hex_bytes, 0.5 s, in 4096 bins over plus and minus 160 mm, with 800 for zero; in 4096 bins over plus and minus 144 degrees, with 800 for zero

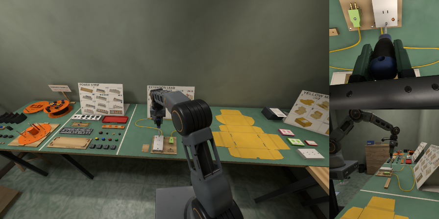R -41 538 503, 1 99 -17, -100 0 -3, 31. Base. Camera 745, 0 66 76, 100 0 0

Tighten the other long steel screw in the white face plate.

7F07FE800892802493C46800800800
